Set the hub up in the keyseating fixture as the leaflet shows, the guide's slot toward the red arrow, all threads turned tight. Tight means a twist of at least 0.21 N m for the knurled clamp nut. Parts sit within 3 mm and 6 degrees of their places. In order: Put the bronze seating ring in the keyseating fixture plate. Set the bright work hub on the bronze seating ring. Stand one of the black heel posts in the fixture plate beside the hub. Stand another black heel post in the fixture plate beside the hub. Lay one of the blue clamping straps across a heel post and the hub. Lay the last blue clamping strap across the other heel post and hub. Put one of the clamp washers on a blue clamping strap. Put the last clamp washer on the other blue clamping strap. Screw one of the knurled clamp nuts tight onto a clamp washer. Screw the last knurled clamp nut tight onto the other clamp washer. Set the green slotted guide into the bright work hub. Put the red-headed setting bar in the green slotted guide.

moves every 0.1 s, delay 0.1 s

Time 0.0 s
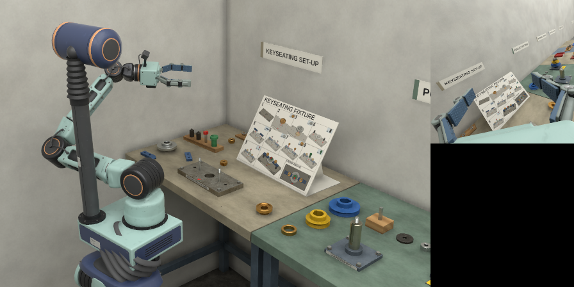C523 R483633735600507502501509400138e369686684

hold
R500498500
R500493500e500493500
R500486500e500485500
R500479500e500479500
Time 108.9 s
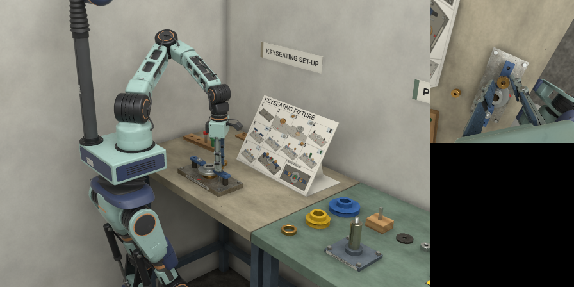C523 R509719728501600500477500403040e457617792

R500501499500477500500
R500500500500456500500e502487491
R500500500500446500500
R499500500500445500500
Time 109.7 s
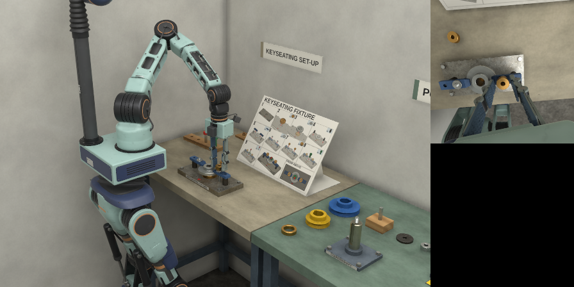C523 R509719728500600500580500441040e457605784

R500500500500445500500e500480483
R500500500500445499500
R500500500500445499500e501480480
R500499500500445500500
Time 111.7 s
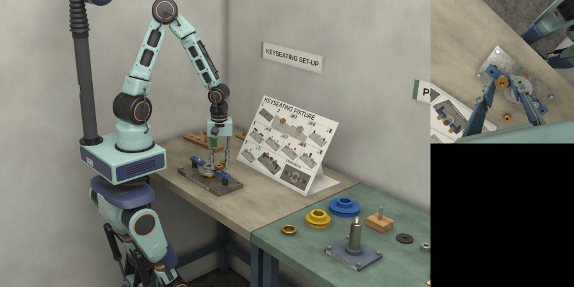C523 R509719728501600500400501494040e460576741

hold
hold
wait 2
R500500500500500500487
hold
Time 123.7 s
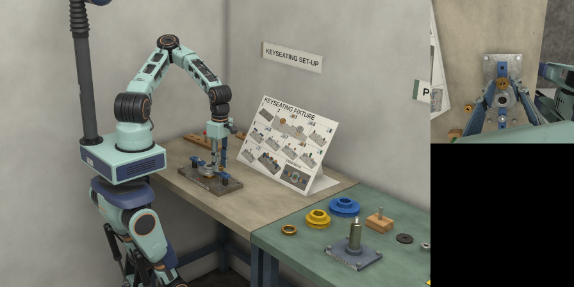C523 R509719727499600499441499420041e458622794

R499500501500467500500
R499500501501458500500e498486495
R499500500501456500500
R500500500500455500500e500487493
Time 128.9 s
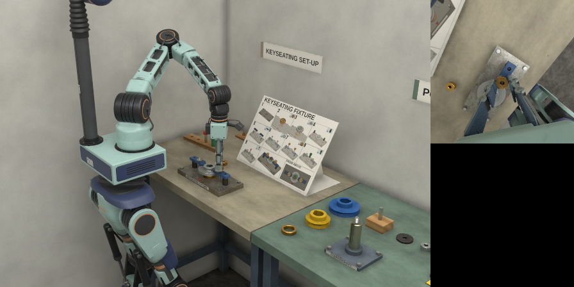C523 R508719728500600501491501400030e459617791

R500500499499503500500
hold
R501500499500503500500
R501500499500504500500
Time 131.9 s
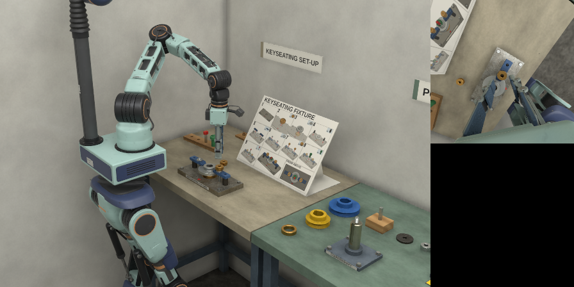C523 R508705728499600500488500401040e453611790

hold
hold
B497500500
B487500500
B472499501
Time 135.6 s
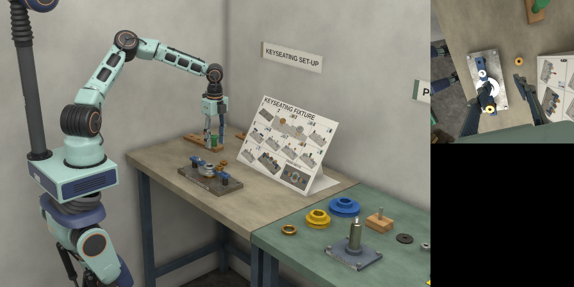C523 R507711763500600499559501580061e424612755

R515534528501462499500e521522503
R513532522501471499500e518522503
R510528517501479500500
R507523511501488500500
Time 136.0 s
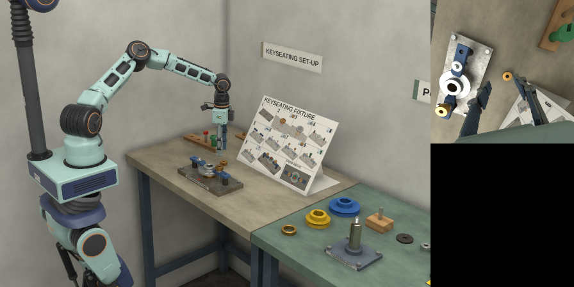C523 R512723773500600499520501598061e431620756

R504517507501494499500
hold
R500502501
hold
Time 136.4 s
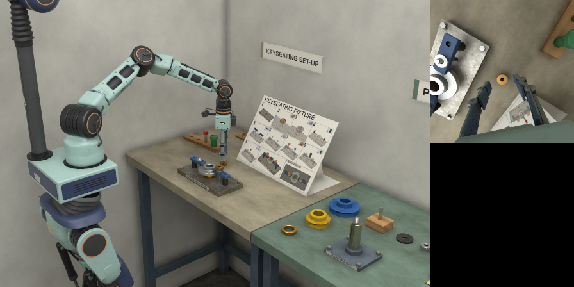C523 R513729776500600500512500599061e434625756

hold
R501506499500501500491
R501512499500501500482
R501514499
R501513500500500500492
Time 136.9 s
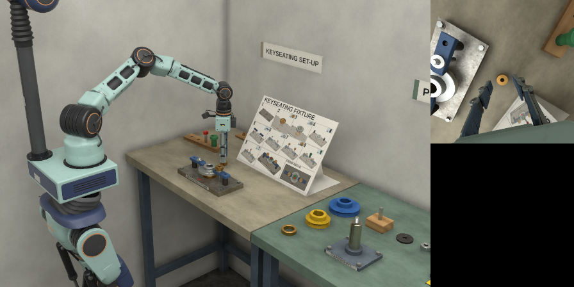C523 R513733775500600500513500599044e435627757

R501510500
R500508500
R500504500
hold
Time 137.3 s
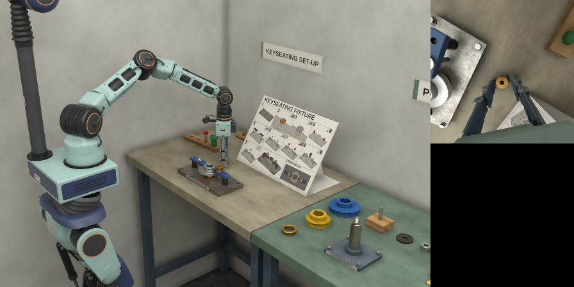C523 R514736775500600500512500599041e436629757

hold
R500500500501500500480
hold
R500500499500500500500
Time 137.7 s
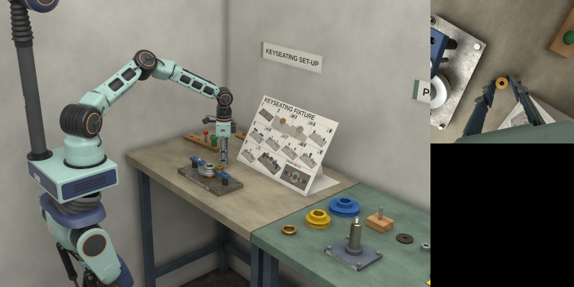C523 R514737775500600501513499599035e436629757

hold
R500500500
hold
hold
R498489499500497500500
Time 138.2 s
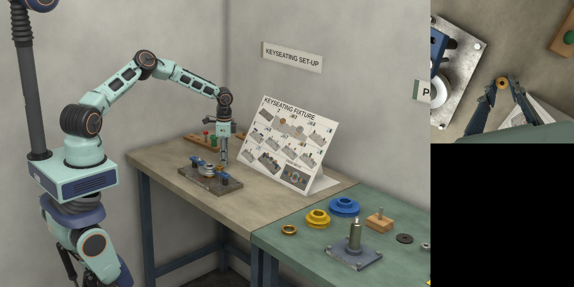C523 R514737775500600501512499599030e436629757

R496477497500492500500
R493466494500479500500e490475495
R490461491500466500500e488469491
R486461488499457500500
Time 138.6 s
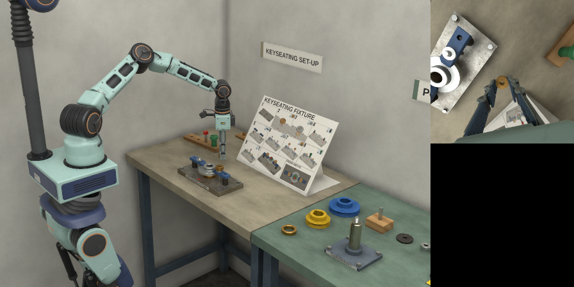C523 R512726773501600501489499599030e434622755

R482466484499454500500
R478474480499452501500
R474482476499452501500
R473490476499456501500e486469479
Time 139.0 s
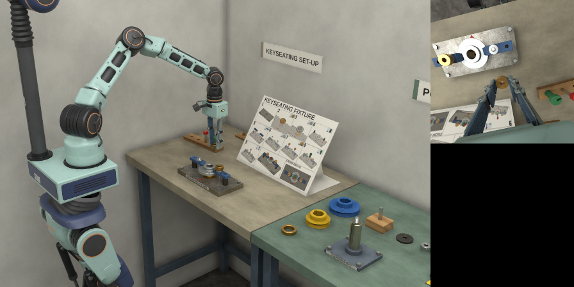C523 R502712764501600501422500562030e426601744

R474494477499462501500e487474481
R476501479499468501500e490479483
R479506480500475500500e494485485
R485510486500485500500
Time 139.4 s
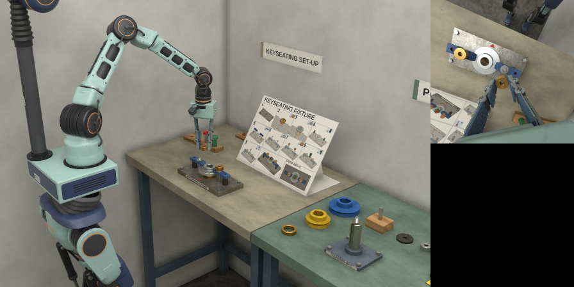C523 R491712755500600501402500518030e421591737

R492511492499493501500
R497507498499497501500
R499503500
hold
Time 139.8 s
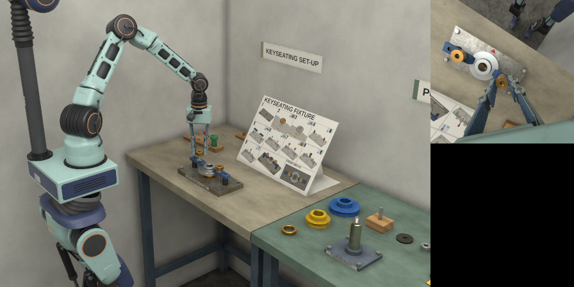C523 R489715753500600500401500511030e422591736

hold
hold
hold
R501500500
R501502500
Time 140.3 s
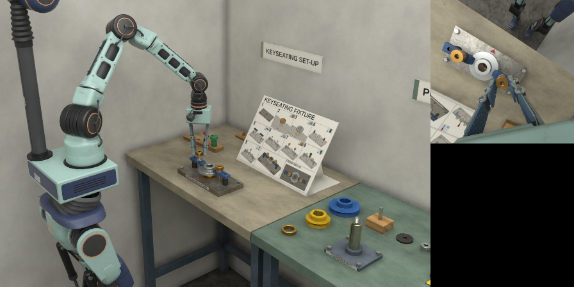C523 R489715753500600500401500511030e422591736

R500504501
R500505501
R500504500
R500504500
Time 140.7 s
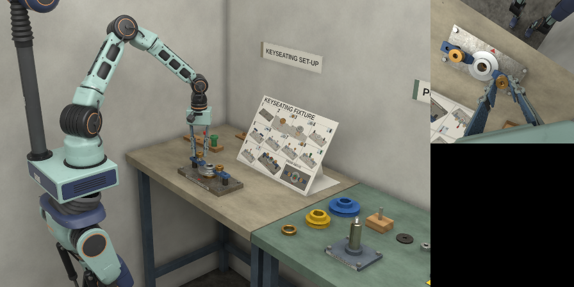C523 R489717753500600500401500511030e423592737

R500504500
R500504500
R500499500
hold
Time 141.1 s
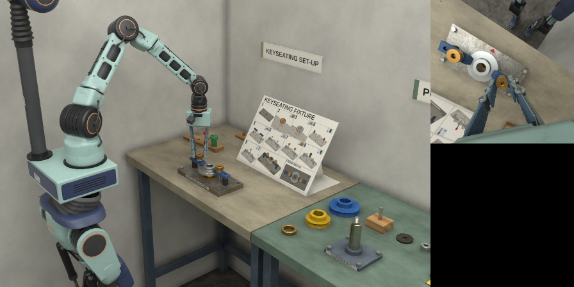C523 R489718753500600500401500511030e423592737

hold
hold
hold
hold
R501500500500524500506
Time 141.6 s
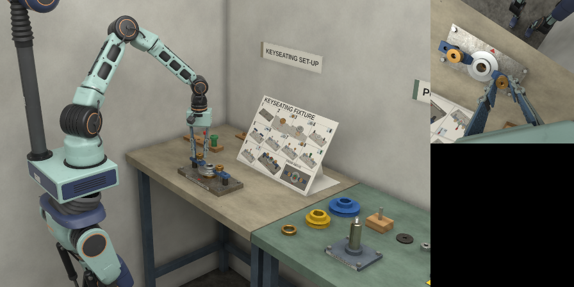C523 R489718753500600500401500511030e423592737

R501501500500549500500
R501500500500557499500e488510517
R500500500500557499500
R501500500500557500500
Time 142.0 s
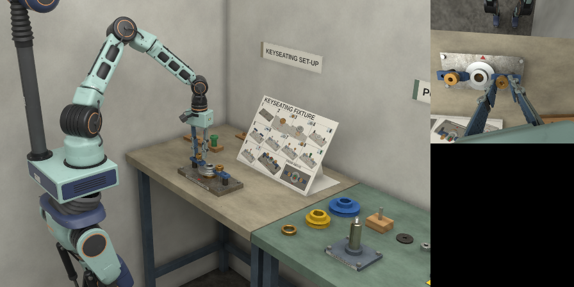C523 R489718753500600500423500563031e420595742

R500500500500558500500e489513518
R500500501500557500500
R500500501500557499500
R500500501500558500500e488515517
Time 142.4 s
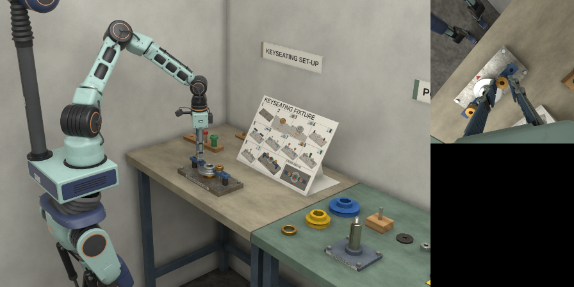C523 R489718753500600501509499600031e415601750

R500499501500558500500
R500499502500557500500
R500500502500558499500e490518515
R500500502500558499500
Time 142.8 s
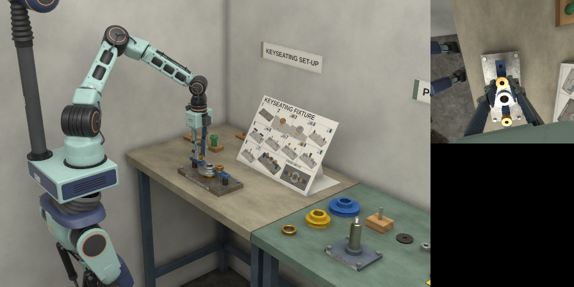C523 R489718753500600500575500566031e411606755

R501500503501557499500e492518513
R501500503501557500500
R501500503501557499500e494518511
R501500502501557499500
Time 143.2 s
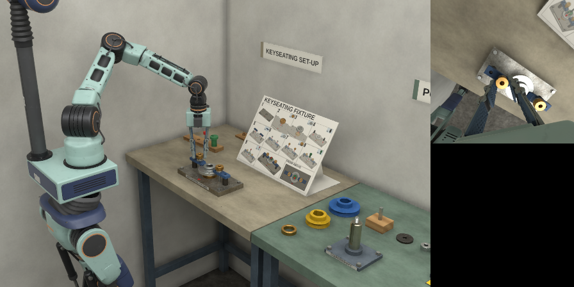C523 R489718753500600500597500474031e407616762

R502500502500555499500e496516509
R502500502500539500500
R502500502500522499510
R502500502501509499509
